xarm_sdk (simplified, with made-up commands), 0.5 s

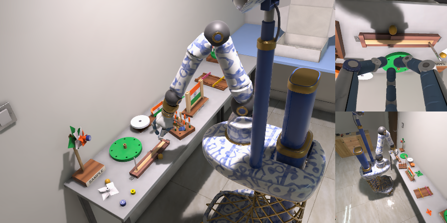R 410 169 147, 36 8 -93, 42 87 24, 13, tips 0 -17 143, 12 7 141, -11 7 141. Base. Camera -331 1031 1106, 50 -64 -59, -83 -55 -11
arm.set_servo_cartesian([410.1, 168.7, 146.6, 165.4, 16.5, 150.0])
arm.set_gripper_position(78)
arm.move_thumb(0.0, -16.6, 142.6)
arm.move_index(12.2, 6.8, 141.4)
arm.move_middle(-11.3, 6.7, 141.3)
base.move(0.0, 0.0, 0.0)

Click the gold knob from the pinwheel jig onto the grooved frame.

arm.set_servo_cartesian([406.1, 172.3, 115.6, 165.1, 19.2, 156.9])
arm.set_gripper_position(215)
arm.move_thumb(0.0, -25.6, 146.7)
arm.move_index(22.7, 13.1, 146.2)
arm.move_middle(-22.7, 12.6, 146.2)
